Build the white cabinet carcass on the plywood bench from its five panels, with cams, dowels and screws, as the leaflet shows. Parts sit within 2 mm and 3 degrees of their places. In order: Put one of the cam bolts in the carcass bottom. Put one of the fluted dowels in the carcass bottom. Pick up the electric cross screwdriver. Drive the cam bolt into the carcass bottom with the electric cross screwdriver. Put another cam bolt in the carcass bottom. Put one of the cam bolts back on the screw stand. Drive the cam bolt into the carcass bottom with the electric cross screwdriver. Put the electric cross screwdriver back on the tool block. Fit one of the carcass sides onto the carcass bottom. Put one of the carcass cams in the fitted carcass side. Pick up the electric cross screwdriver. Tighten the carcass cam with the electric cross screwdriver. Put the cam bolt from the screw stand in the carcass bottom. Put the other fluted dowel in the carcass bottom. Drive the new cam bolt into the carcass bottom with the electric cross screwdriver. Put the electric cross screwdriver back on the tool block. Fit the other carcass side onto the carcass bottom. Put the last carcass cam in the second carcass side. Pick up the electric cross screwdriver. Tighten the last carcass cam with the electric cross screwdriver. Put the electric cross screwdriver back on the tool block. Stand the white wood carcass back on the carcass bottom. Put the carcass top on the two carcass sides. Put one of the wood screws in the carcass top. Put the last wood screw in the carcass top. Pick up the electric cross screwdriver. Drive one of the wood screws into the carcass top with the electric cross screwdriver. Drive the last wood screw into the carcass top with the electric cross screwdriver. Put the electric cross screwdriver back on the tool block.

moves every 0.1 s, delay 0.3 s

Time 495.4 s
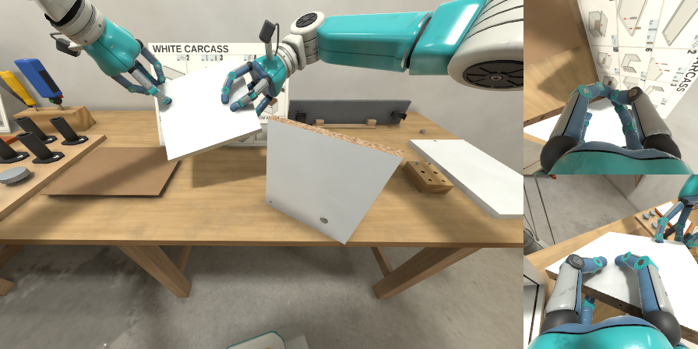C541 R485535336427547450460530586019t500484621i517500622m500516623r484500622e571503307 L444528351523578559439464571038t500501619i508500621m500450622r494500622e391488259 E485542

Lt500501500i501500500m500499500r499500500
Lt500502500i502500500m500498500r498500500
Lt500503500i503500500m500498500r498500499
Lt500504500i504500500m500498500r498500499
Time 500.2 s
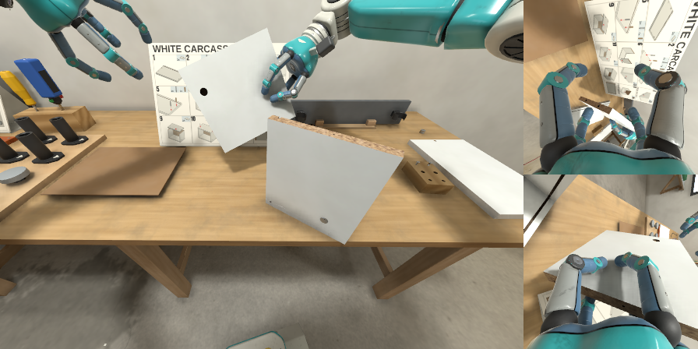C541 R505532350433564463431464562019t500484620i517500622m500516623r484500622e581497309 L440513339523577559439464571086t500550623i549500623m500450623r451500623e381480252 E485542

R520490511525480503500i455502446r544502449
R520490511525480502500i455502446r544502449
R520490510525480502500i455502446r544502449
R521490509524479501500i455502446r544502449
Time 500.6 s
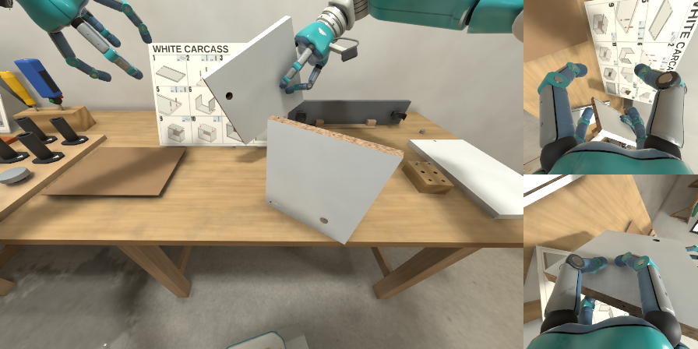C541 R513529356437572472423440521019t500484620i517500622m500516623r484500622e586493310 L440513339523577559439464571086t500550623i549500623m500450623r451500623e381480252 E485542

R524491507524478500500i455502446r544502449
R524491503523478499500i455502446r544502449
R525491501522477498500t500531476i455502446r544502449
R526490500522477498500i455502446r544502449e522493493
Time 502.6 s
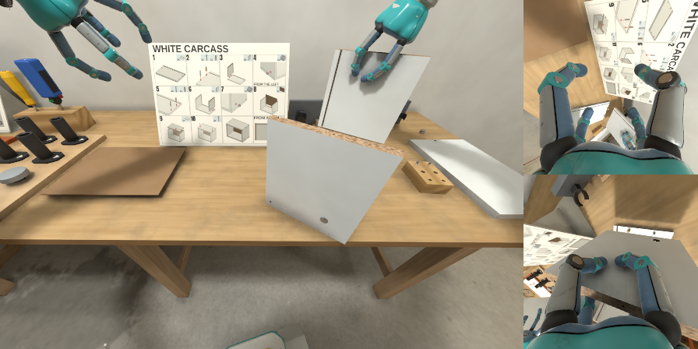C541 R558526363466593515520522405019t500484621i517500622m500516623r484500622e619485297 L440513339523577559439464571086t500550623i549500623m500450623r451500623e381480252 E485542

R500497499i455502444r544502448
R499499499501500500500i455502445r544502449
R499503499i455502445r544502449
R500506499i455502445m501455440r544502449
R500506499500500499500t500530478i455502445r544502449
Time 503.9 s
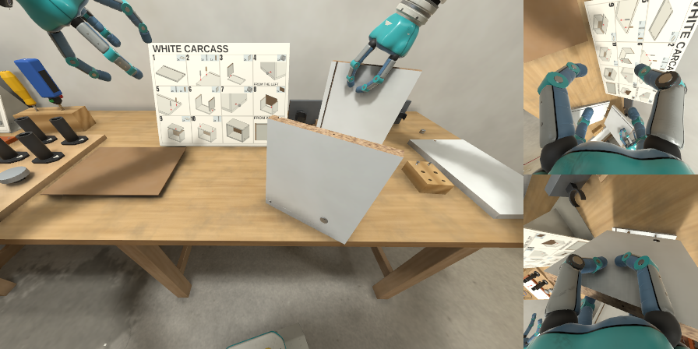C541 R557531363466593516520524405019t500484621i517500622m500516623r485500622e619487296 L440513339523577559439464571086t500550623i549500623m500450623r451500623e381480252 E485542

R501501499i455502444r544502449
R500502499i455502444r544503449
R500503499i455502444r544503449
R500504499i455502444r544503449
R500503499t500529478i455502444r544503449
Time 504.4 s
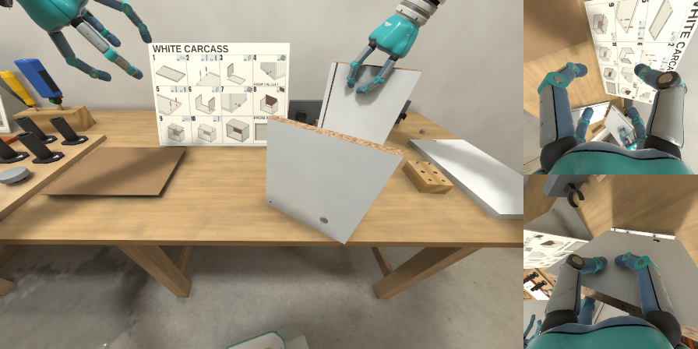C541 R558532363467593516520523405019t500484621i517500622m500516623r485500622e619487296 L440513339523577559439464571086t500550623i549500623m500450623r451500623e381480253 E485542

Ri455502444m501456439r543503449
R501498499i455502443r543503449
Ri455502444r543503450
Ri455502444r543503449
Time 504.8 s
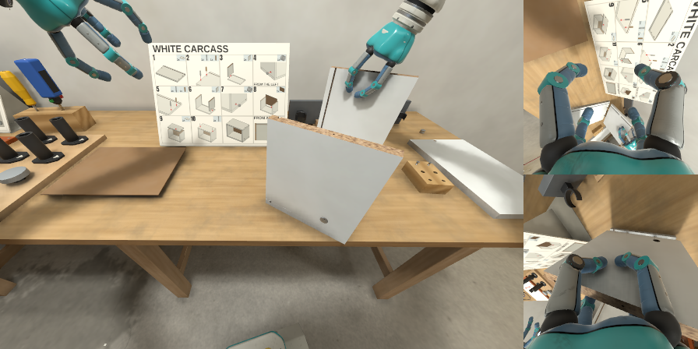C541 R558534363467593515520523405019t500484621i517500622m500516623r485500622e619489296 L440513339523577559439464571086t500550623i549500623m500450623r451500623e381480252 E485542

Rt500529479i455502444r543503450
R500500499i455502444r543503450
R500503499i455502444m501456439r543503450
R500504499i455502444m501456439r543503450
R501504499i455502442m501456439r543503450
Ri455502445m501456439r543503450
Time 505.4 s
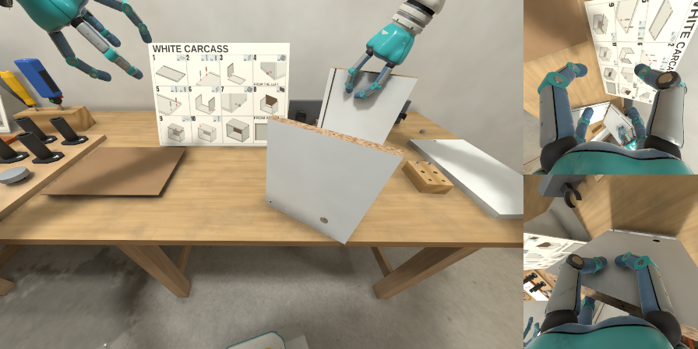C541 R558535363467593516520523405019t500484621i517500622m500516622r485500622e619489296 L440513339523577559439464571086t500550623i549500623m500450623r451500623e381480253 E485542

R501502499i455502445m501456439r543503450
R501502499i455502445m501456439r543503450
Ri455502445m501456439r543503450
Ri455502445m501456439r543503450
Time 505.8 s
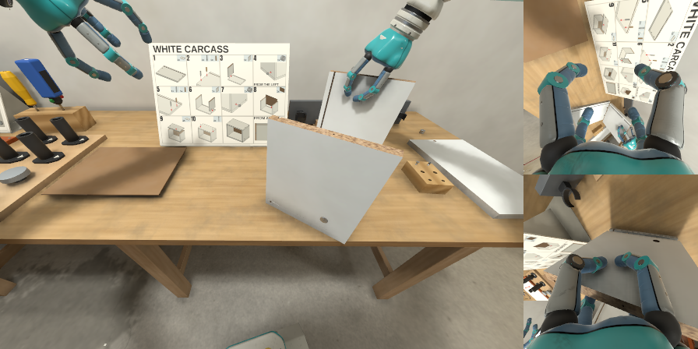C541 R558536363466593516520524405019t500484621i517500622m500516622r485500622e619490296 L440513339523577559439464571086t500550623i549500623m500450623r451500623e381480253 E485542

R501505499i455502445m501456439r543503450
R501508499i455502445m501456439r543503450
R501510499i455502445m501456439r543503450
R501511499i455502445m501456439r543503450
R501511499i455502445m501456439r543503450
Rt500529480i455502445m501456439r543503450
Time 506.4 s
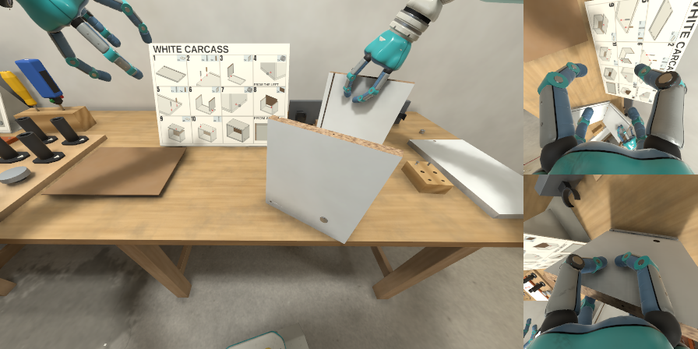C541 R557537363466593516520524405019t500484621i517500622m500516622r485500622e619490296 L440512339523577559439464571086t500550623i549500623m500450623r451500623e381480253 E485542

Ri455502445m501456439r543503450
Ri455503445m501456439r543503450
Ri455503445m501456439r543503451
R501510500i455503445m501456439r543503451
R501512500i455503445m501456439r543503451
R501514499i455503445m501456439r543503451
R501515499i455503445m501456439r543503451
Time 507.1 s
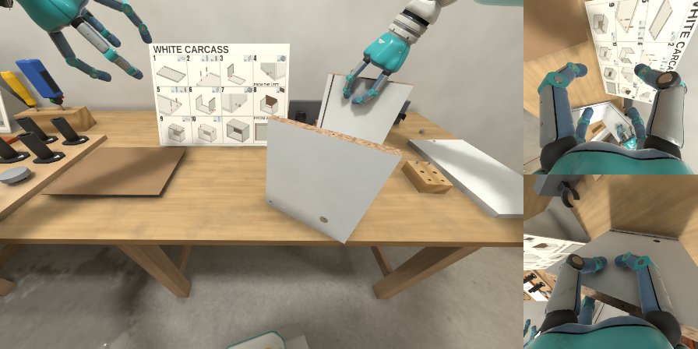C541 R557538363466593516520524405019t500484621i517500622m500516622r485500622e619491296 L440512339523577559439464571086t500550623i549500623m500450623r451500623e381480253 E485542

R501516500t500534470i455500447m500455446r544500448
R501516500
R501516499
hold
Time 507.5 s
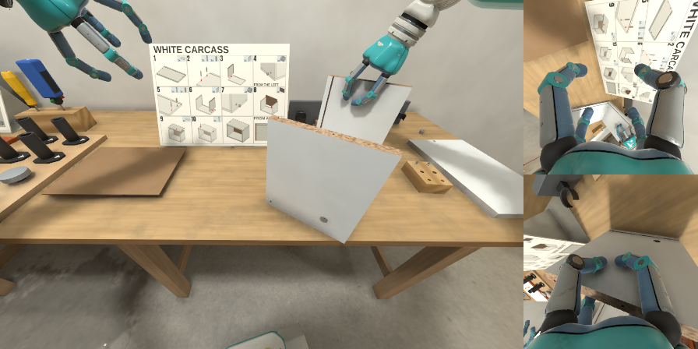C541 R557539364466593517520524405019t500484621i517500622m500516622r485500622e618491296 L440512339523577559439464571086t500550623i549500623m500450623r451500623e381480253 E485542

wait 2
R501516500
R501518500
R501519500
R501520500
hold
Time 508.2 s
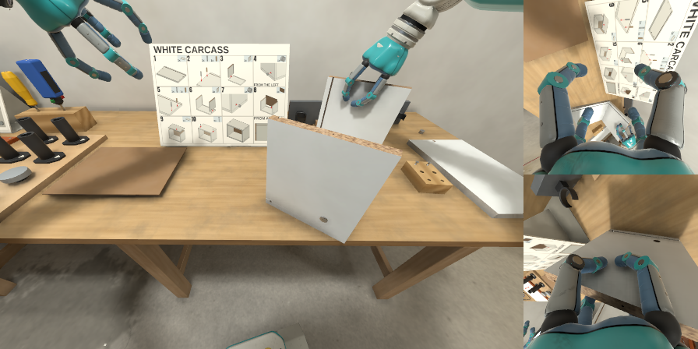C541 R558539364466593516520524405019t500484621i517500622m500516622r484500622e618492297 L440512339523577559439464571086t500550623i549500623m500450623r451500623e381480253 E485542

hold
R501520500
R501521500
hold
hold
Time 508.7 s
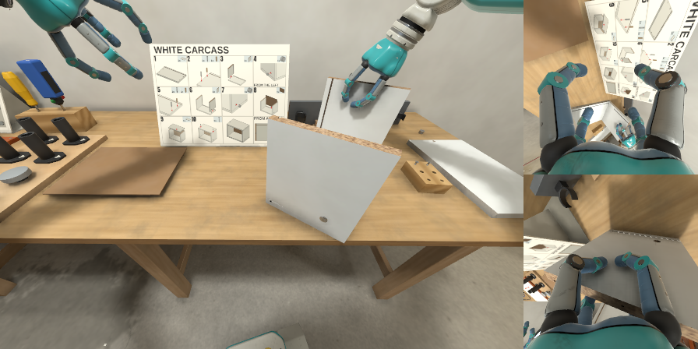C541 R558540364466592517520524405019t500484621i517500622m500516622r484500622e618492297 L440512339523577559439464570086t500550623i549500623m500450623r451500623e381480254 E485542

R501514500
R501509499e500499500
R501503500
R501498499
R501497499
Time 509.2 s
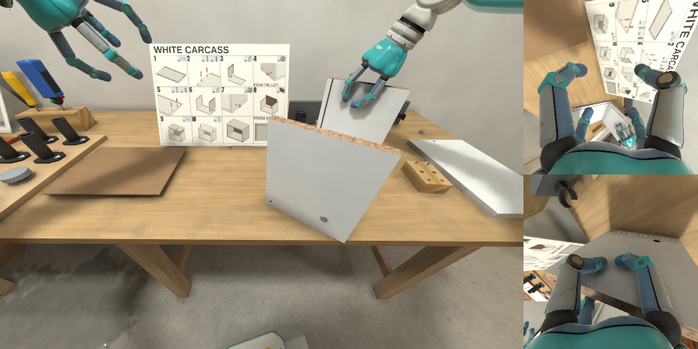C541 R558540364466593516520524405019t500484621i517500622m500516622r484500622e618492296 L440512339523577559439464571086t500550623i549500623m500450623r451500623e381480253 E485542

hold
hold
R502497497500503499500 L499495495t500493500i492500500m500508500r508500500
R503497494500506499500 L498492491t500490500i488500500m500512500r512500500
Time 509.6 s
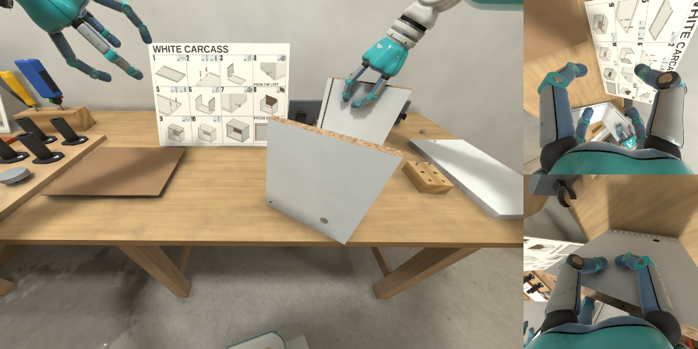C541 R557540363466593515520523405019t500484621i517500622m500516623r484500622e618491296 L440513339523577559439464571086t500550623i549500623m500450623r451500623e381480252 E485542

R503497489500510500500 L497487486t500491500m500511500
R503497485500514500500 L497484482t500496500i495500500m500505500r505500500
R503497483499516500500 L496482480t500498500i499500500
R502497482499516500500 L496482480i498500500m500502500r502500500
R502497481500516500500 L495482480t500497500
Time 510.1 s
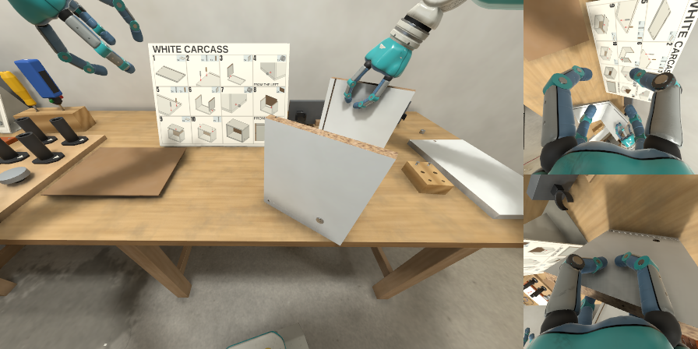C541 R559540361468593518514524404019t500484621i517500622m500516623r484500622e621490294 L440510336523577559439464571068t500541623i540500623m500459623r460500623e379478250 E485542

R502497480500516500500 L495481479t500499500i497500500m500503500r503500500
R501496480499517500500 L495482479t500498500i499500500m500501500r501500500
R500496480499517500500 L496483481
R499497479500516500500 L497487486
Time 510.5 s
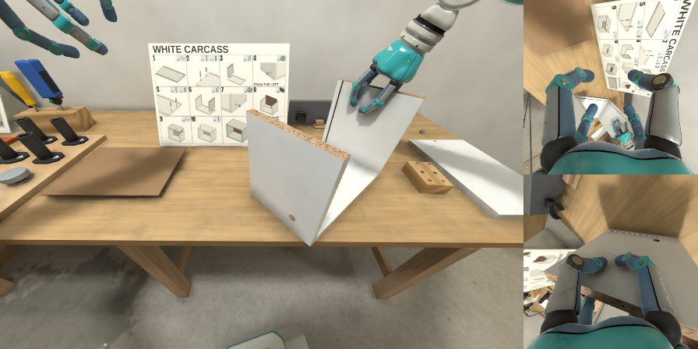C541 R560540353472593525492524403019t500484620i517500622m500516623r484500622e627489289 L438503328523577559439464571064t500539623i538500623m500462623r462500623e375474246 E485542

R499497478500516500500 L498491490
R498496477499517500500 L499494494
R496496477499517500500
R494497478499516500500
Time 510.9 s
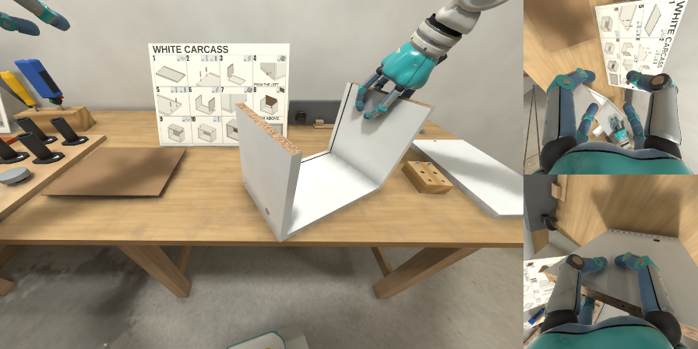C541 R561540345479593531470524408019t500484620i517500622m500516623r484500622e630489285 L436496320522577559439464571061t500537623i537500623m500463624r463500623e371471241 E485542

R494497479499516501500
R493497480500517501500
R492497481500517500500 L500499499
R490497482499516500500
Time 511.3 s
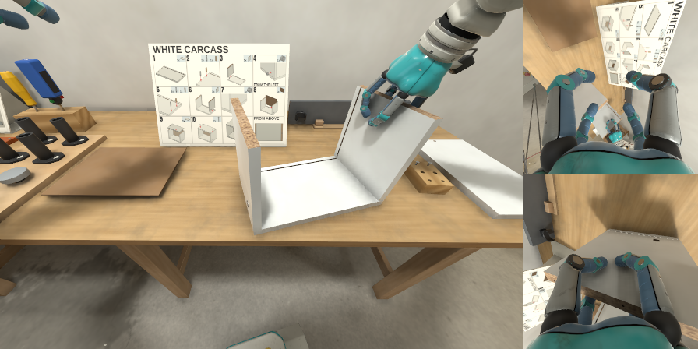C541 R560540336487593535450524417019t500484620i517500622m500516623r484500622e631490284 L436495319522577559439464571061t500537623i537500623m500463624r463500623e371470240 E485542

R489497482499516500500
R488497481499517500500
R487497481500517501500
R486497482500516501500
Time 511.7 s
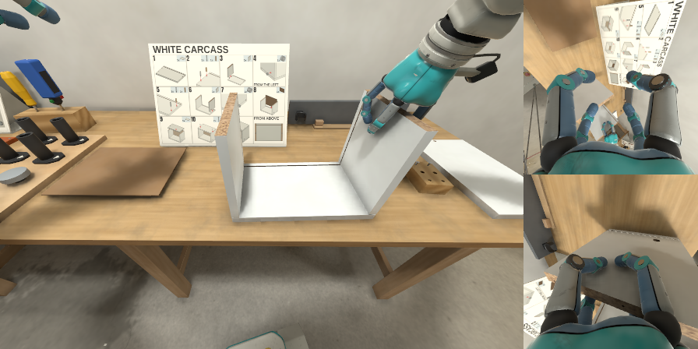C541 R557540328495593537432524431019t500484620i517500622m500516623r484500622e628494285 L436495319522577559439464571061t500537623i537500623m500463624r463500623e371470240 E485542

R485498482499516500500e479512514
R483497483499517500500e475507518
R482497483500517500500e474504519 Le499497499
R482498483500516501500e474503517
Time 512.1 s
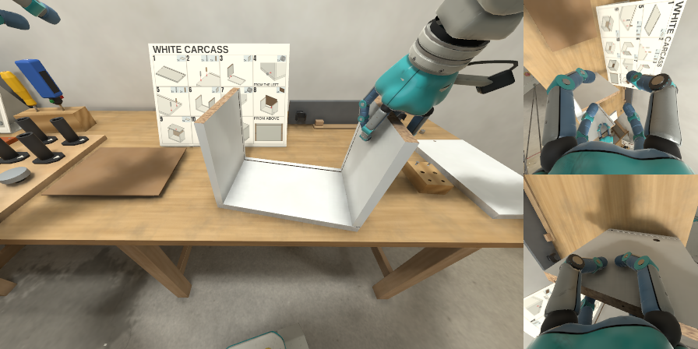C541 R552540320503593537418524448018t500484620i517500622m500516623r484500622e621501289 L436495319522577559439464571061t500537623i537500623m500463624r463500623e371470240 E485542

R483498484499515501500e475502515
R487497487499512500500e479501512
R491497492500509500500e486498509
R496497495e494498505
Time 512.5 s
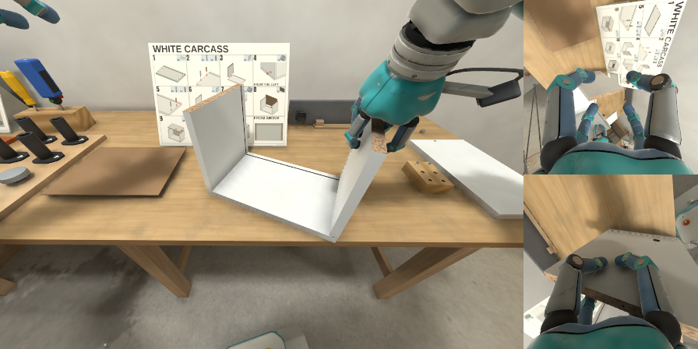C541 R544539312512593536408524468018t500484620i517500622m500516623r484500622e610503297 L436495319522577559439464571061t500537623i537500623m500463624r463500623e371469240 E485542

R499497498e499499502
hold
hold
hold
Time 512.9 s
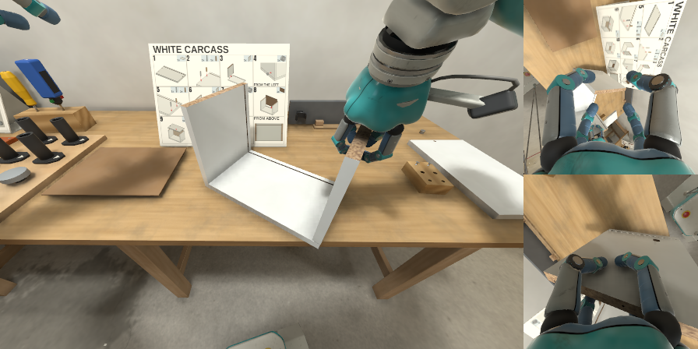C541 R541540309516593534405524480019t500484620i517500622m500516623r484500622e603502300 L436495319522577559439464571061t500537623i537500623m500463624r463500623e371469240 E485542

R500497499499502501500
R500499499500501501500t500519488i469500478m500469477r530500478
Rt500499500i499500500m500499500r501500500
Rt500499500i501500500m500501500r499500500
Rt500498500i503500500m500503500r497500500
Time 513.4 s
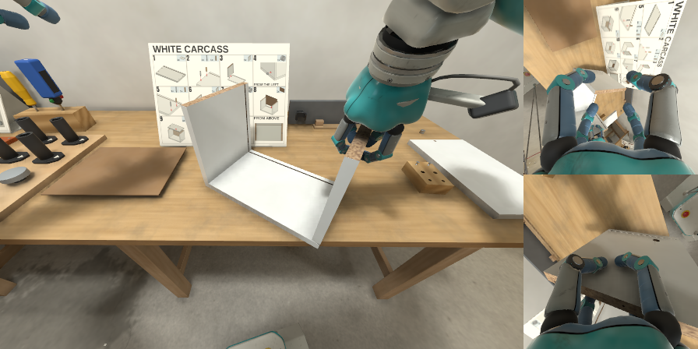C541 R540540309516593534405524480018t500484620i517500622m500516623r484500622e603502300 L436495319522577559439464571061t500537623i537500623m500463624r463500623e371469240 E485542

Rt500497500i503500500m500503500r497500500
Rt500491501i510500500m500510500r490500500
Rt500485501i514500500m500515499r485500500
Rt500488501i511500500m500512499r487500500
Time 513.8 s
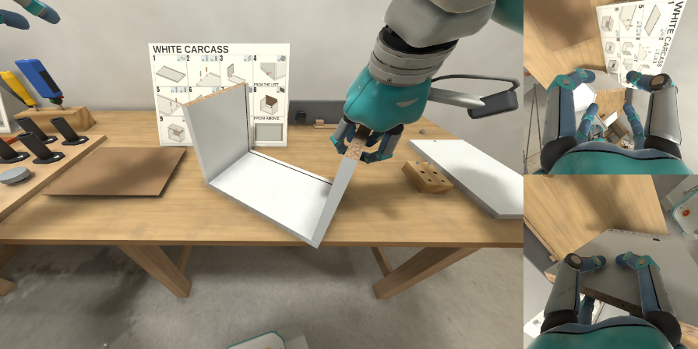C541 R540540309516593534405523480024t500482621i519500623m500519623r482500623e603503301 L436495319522577559439464571061t500537623i537500623m500463624r463500623e371469240 E485542

Rt500495501i506500500m500506500r493500500
Rr498500500
hold
hold
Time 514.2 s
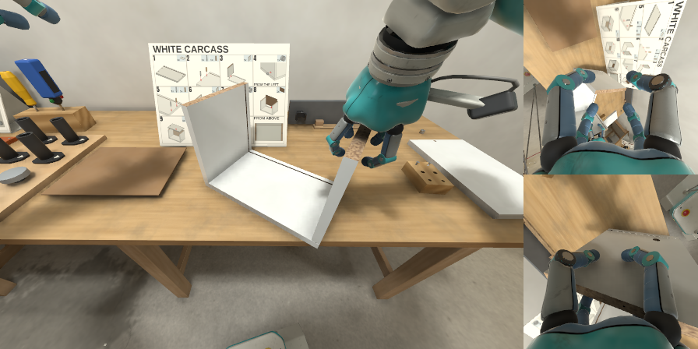C541 R540540309516593534405523480049t500469622i530500623m500530623r470500623e603503300 L436495319522577559439464571061t500537623i537500623m500463624r463500623e371469240 E485542

hold
hold
hold
R499499499
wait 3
R504495504e505488503
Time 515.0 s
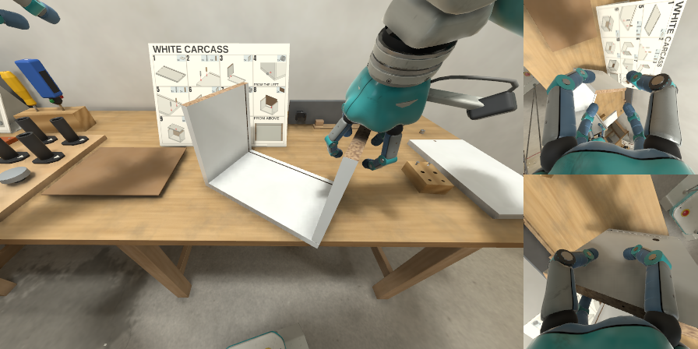C541 R540540309516593534405523480050t500468623i532500623m500532623r468500623e603503300 L436495319522577559439464571061t500537623i537500623m500463624r463500623e371469240 E485542

R507490510e510476506
R512483518e516466506
R516479524e520456505
R519476528e520455501
R520474528
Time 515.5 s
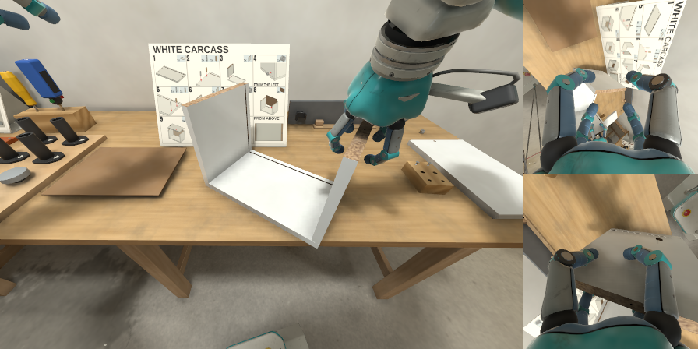C541 R542538311516593534405523480050t500468623i532500623m500532623r468500623e605498302 L436495319522577559439464571061t500537623i537500623m500463624r463500623e371469240 E485542

R521471526
R522469523
R523465519
R522464515
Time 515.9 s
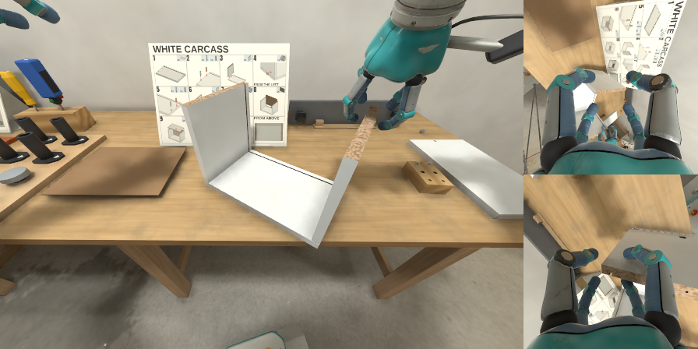C541 R549529323516593534405523480050t500468623i532500623m500532623r468500623e613481302 L436495319522577559439464571061t500537623i537500623m500463624r463500623e371469240 E485542

R518470510
R512480506
R506489503
hold
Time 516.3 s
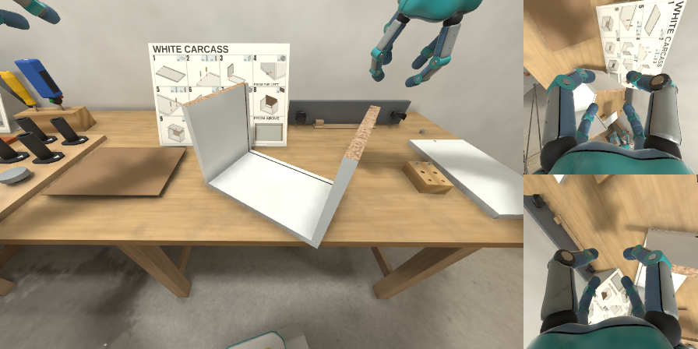C541 R558514332516593534405523480050t500468623i532500623m500532623r468500623e621470298 L436495319522577559439464571061t500537623i537500623m500463624r463500623e371469240 E485542

hold
hold
B500499502
B500499507
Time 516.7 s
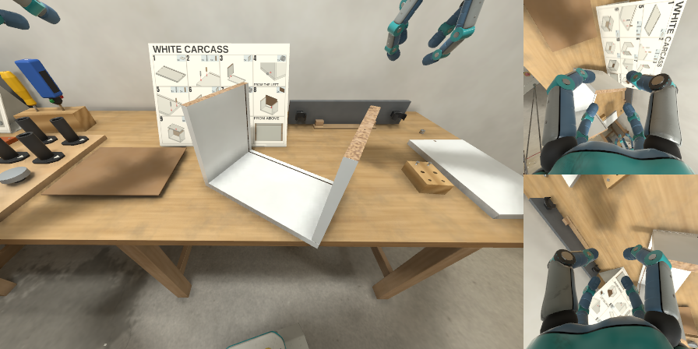C541 R562509334516593534405523480050t500468623i532500623m500532623r468500623e623467296 L436495319522577559439464571061t500537623i537500623m500463624r463500623e371469240 E485542

B499499516
R500499498 B498499525
R499498497 L499498497 B498500532
B499501537
R499499501 L499499500 B498502545
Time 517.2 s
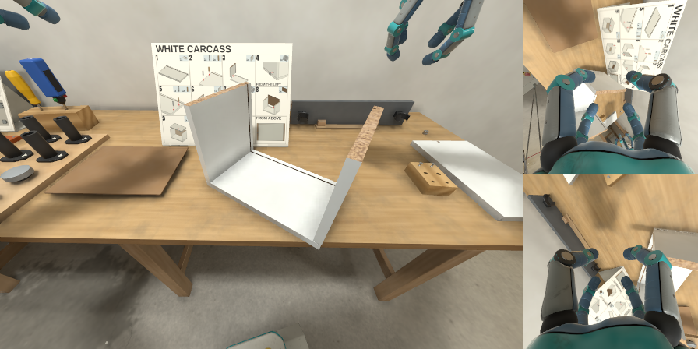C541 R562510333516593533405523480050t500468623i532500623m500532623r468500623e623467296 L436495319522578559439464571061t500537623i537500623m500463624r463500623e371469240 E485542

B498503552
B498505558
B498507563
R499499500 L499499500 B497509569
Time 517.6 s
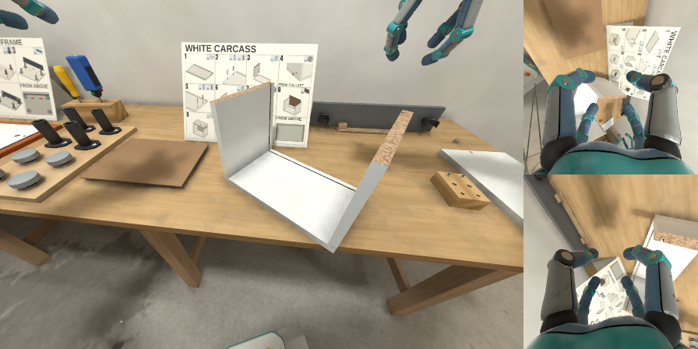C541 R561509333516593534405523480050t500468623i532500623m500532623r468500623e623467296 L435495319522577559439464571061t500537623i537500623m500463624r463500623e370469240 E485542

R499499500 L499499499 B497511575
B497513579
R500499500 B497515584
B498518587
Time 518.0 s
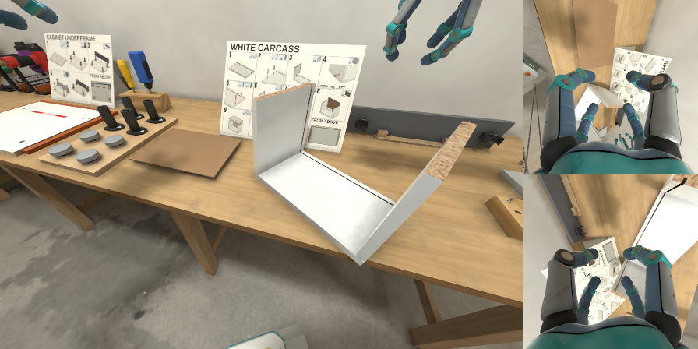C541 R561509334516593534405523480050t500468623i532500623m500532623r468500623e622467297 L435495319522577559439464571061t500537623i537500623m500463624r463500623e370469240 E485542

L499499500 B499520588
R499499500 B498523584
B498526580
B498528578
